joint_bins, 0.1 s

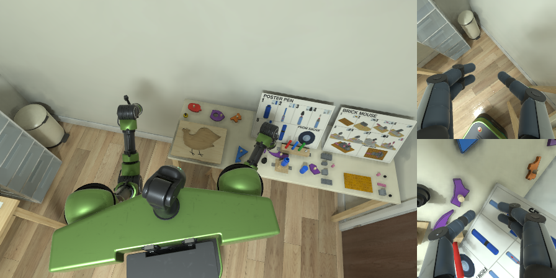R joints 38 14 100 -18 -110 -58, 497 -543 859, 51 -7 -86, 82 32 47, 39, tips 0 -28 146, 12 28 147, -12 27 147. L joints -6 25 102 5 -87 110, 697 220 993, 41 49 -77, 49 -83 -27, 39, tips 0 29 145, 12 -27 146, -12 -27 146. Torso joints 588. Base. Camera -128 -58 2176, 45 -11 -88, -16 -99 4

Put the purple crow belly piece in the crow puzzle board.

128 133 120 118 127 114 79 128 128 128 128 128 128 128 128 128 128 128 128 128 128 128 80 128 128 128 128 128 128 128 128 128 128 128 128 128
